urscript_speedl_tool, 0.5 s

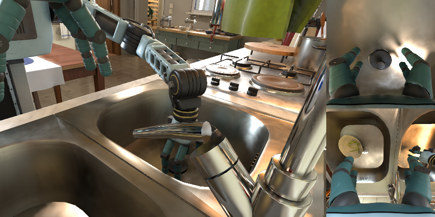R -131 79 236, 0 100 0, 60 0 80, 112, tips 19 -66 131, 19 66 131, -19 66 131, -19 -66 131. L 81 363 412, 7 100 -5, -61 0 -79, 88, tips 19 53 132, 19 -51 132, -19 -52 132, -19 54 131. Camera 1113, 3 45 89, 100 -7 0

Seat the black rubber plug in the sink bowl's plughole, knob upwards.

speedl(in_tool([0.000, 0.000, 0.000, 0.00, 0.00, 0.00]), a=5) # right
rq_move(0) # right
set_thumb([0.000, 0.000, 0.000]) # right
set_index([0.000, 0.000, 0.000]) # right
set_middle([0.000, 0.000, 0.000]) # right
set_ring([0.000, 0.000, 0.000]) # right
speedl(in_tool([-0.005, -0.003, -0.137, 0.00, 0.00, 0.00]), a=5) # left
rq_move(44) # left
set_thumb([0.000, 0.000, 0.000]) # left
set_index([0.000, 0.000, 0.000]) # left
set_middle([0.000, 0.000, 0.000]) # left
set_ring([0.000, -0.008, 0.003]) # left
